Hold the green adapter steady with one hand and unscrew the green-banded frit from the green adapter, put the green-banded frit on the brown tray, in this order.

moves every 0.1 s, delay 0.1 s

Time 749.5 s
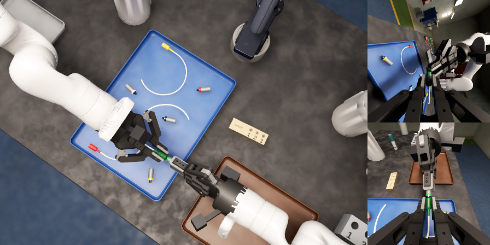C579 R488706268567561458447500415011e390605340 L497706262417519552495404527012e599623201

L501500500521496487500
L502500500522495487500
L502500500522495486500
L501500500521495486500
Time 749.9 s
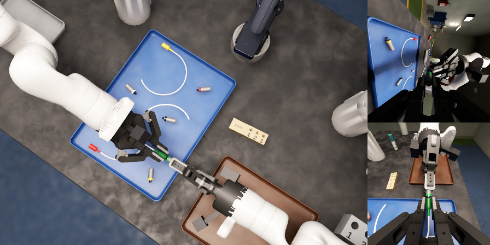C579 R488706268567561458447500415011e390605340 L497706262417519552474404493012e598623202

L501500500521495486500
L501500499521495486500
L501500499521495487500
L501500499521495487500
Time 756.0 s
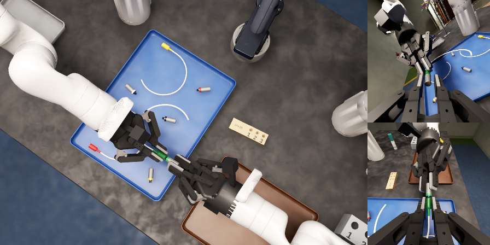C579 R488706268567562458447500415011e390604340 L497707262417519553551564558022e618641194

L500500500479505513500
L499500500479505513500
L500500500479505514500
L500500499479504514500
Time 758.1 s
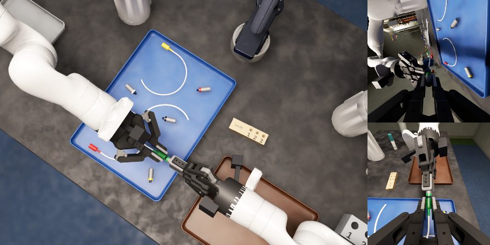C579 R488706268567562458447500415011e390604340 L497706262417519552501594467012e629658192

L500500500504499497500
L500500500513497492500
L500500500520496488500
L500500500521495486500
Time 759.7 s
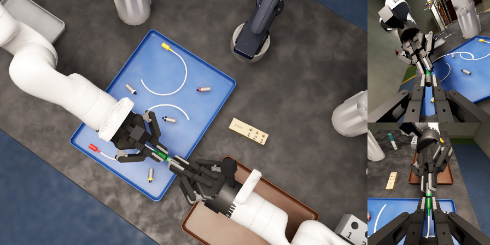C579 R488706268567562458447500415011e390604340 L497706262417519552554550568012e617640194

L501500500520495486500
L501501500521495486500
L501501500521496486500
L501500500521496486500
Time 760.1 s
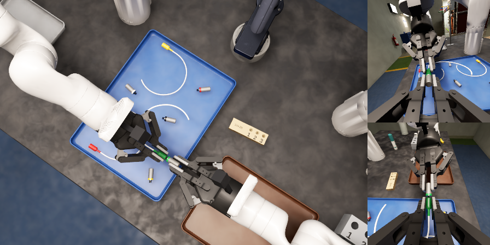C579 R488706268567562458447500415011e390604340 L497706262417519552555513583012e613636195

L501500500521495486500
L501501500521495486500
L501501499521496486500
L501500499521496486500
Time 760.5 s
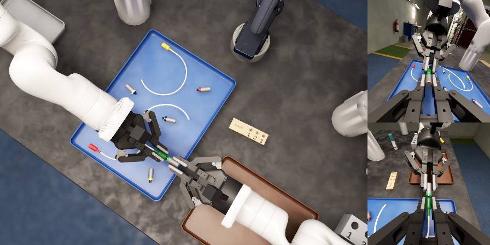C579 R488706268567562458447500415011e390604340 L497706262417519552547474585012e610632197

L501500500521496486500
L501501500521495486500
L501501500521495486500e497497502
L501501500521496486500
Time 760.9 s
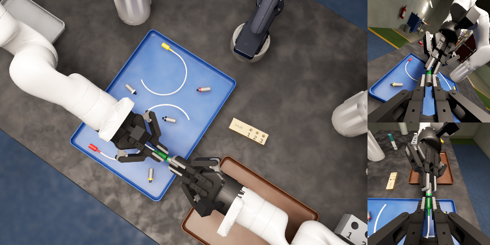C579 R488706268567562458447500415011e390605340 L497706262417519552532439573012e607629198

L502500500521496487500
L502500500521495486500
L501500500521495486500
L501501500521496487500
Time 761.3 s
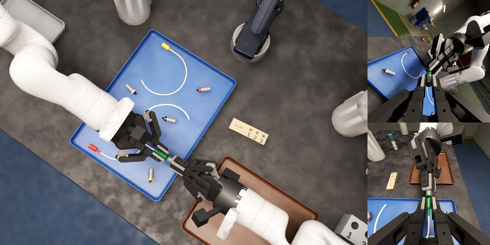C579 R488706268567561458447500415011e390605340 L497706262417519552509412547012e604627199

L501500500521496487500
L501500500521496486500
L501500500521495486500
L502500500521495486500
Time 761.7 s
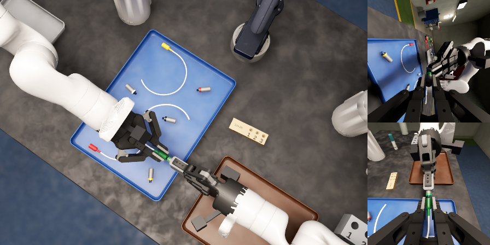C579 R488706268567562458447500415011e390605340 L497706262417519552490402519012e602625200

L502500500521495486500e499498501
L501500500521496486500
L501500500522496487500
L502500500521495487500
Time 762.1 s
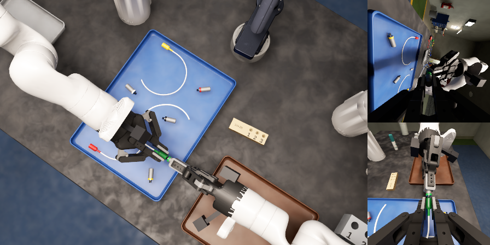C579 R488706268567561458447500415011e389605340 L497706262417520552469406486012e600624201

L502500500521495486500
L500500500521495486500
L499500500521495487500
L500500500522495487500
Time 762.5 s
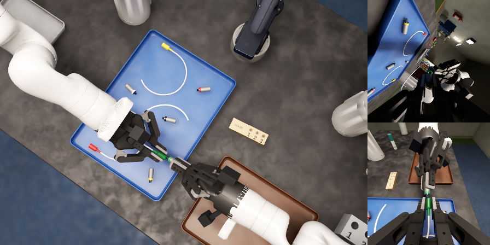C579 R487706268567562458447500415011e390604340 L498706262417520552453424454012e599622202

L500500500522495487500
L500500500521495486500
L500500500517496489500e500498501
L500499500508498495500
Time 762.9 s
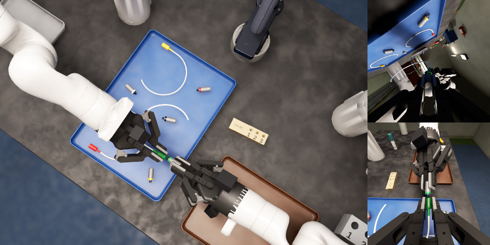C579 R488706268567562458447500415011e390604340 L498707262417519553445455430012e597622202

hold
L500500500500500500500
hold
L504500497
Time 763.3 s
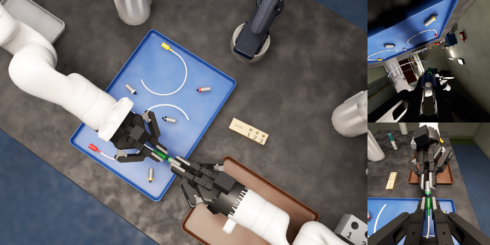C579 R488706268567562458447500415011e390604340 L498706262417519552444463426012e597622202

L511498492501499498500
R502503503 L518498486501496496500
R505509509502501502500 L523501483502492492500
R507519514503502505500 L524505480504489489500
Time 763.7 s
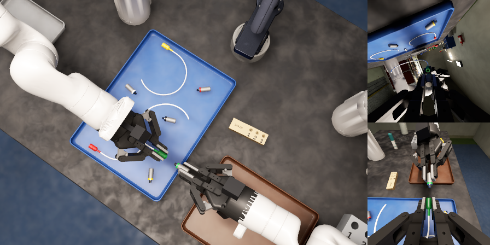C579 R488707269567562458447500415011e389605340 L504706257416523549446466423012e601618204

R507529516504502507500 L524507479504488489500
R507536514504502507500e493528472 L523508478504488489500
R504539509505503507500e501526465 L523509478504487489500
R503538505505502507500e503527465 L524510479504487490500
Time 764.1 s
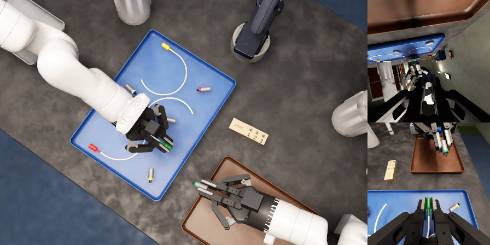C579 R491720275559570460444500417011e386615332 L514709248413534535457480412012e610609208

R501532503503501505500e500527473 L524513478504486490500
R500523501e498524483 L522515479504485491500
R500515500e496519491 L520519481505485491500
R500510500e497513495 L517523484505485492500
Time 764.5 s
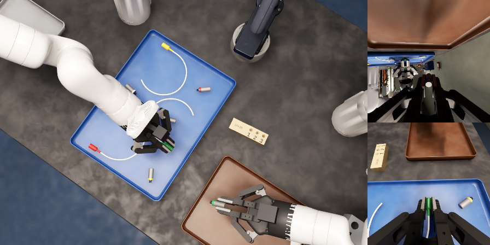C579 R492733276554575462443500418011e385627321 L525715239413545518475492403012e616605212

Re499506497 L513527487504485493500e491512491
Re500502499 L510529492503487493500
L506527495502490495500
L502524498501494497500
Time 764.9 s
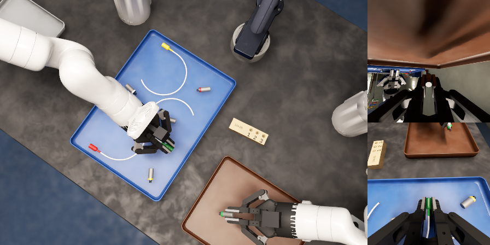C579 R491735276554575462443500418011e384630319 L530728233416554503497500400012e612612207

L500518500
L500512500500499499500
L500506500
hold
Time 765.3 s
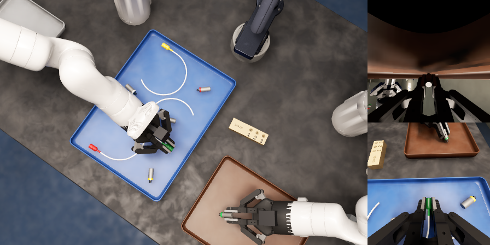C579 R491735276554575462443500418011e384630319 L530734233417555501499500400012e610618203

hold
hold
R500500500501500500515 L500500500500500500514
hold
hold
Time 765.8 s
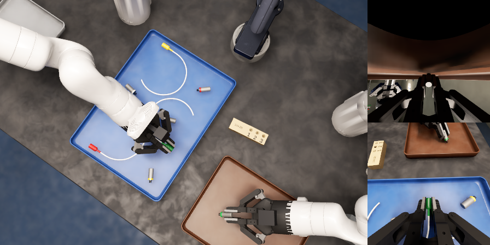C579 R491735276554575462443500418011e385630319 L530734233417555501499500400012e609618203

hold
hold
hold
R499497500 L501496500
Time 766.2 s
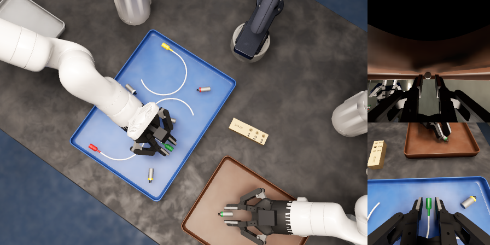C579 R491735276554575463443501418026e385629319 L530734233417555501499500400026e609618203

R497487502e502485510 L505487500
R494476504500500500535e506467520 L510476499500500500534
R491467507e514447530 L516467499
R488465508e521440537 L518464500
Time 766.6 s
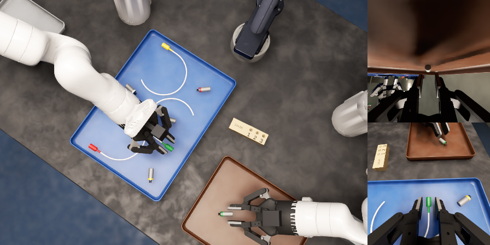C579 R490729277554575462443500418026e386622324 L533729233417555500499500400026e613612207

R490471508500500500500e522450534 L516471500
R493480506 L511481500
R496491503 L505491500
hold
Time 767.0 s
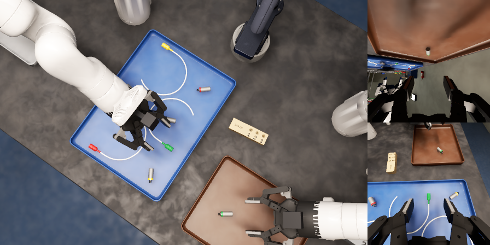C579 R486717280554575462442500418061e395600338 L539716233417555500500500400060e623596220

R500500499 L500500500
hold
hold
hold
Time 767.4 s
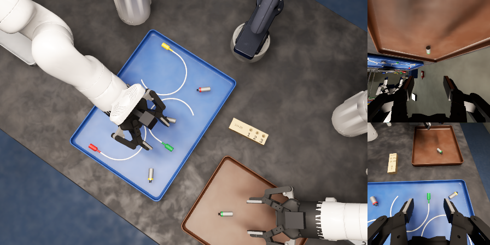C579 R485716280554575462443500418061e396599338 L540715233417555501499500400060e623595221

hold
hold
hold
hold
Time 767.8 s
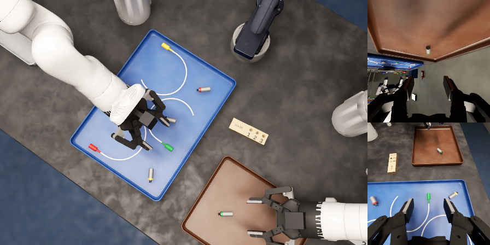C579 R485716280554575462443500418061e396599338 L540715233417555501499500400060e623595221

hold
hold
hold
hold
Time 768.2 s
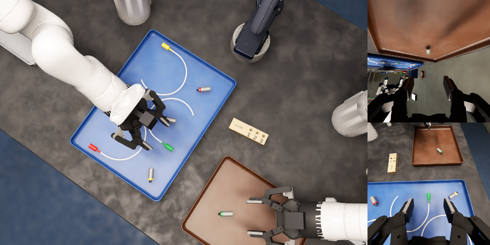C579 R485716280554575462443500418061e396599338 L540715233417555501499500400060e623595221

done
